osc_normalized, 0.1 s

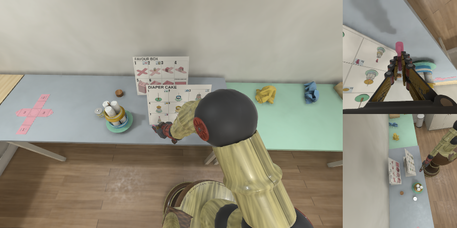R 383 441 957, 27 58 -77, -91 42 -1, 7. Base. Camera 40 219 1781, 49 17 -85, 33 -94 0

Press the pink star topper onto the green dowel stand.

[-0.002, 0.099, 0.109, 0.001, 0.000, 0.077, 1.00, 0.000, 0.000, 0.000]
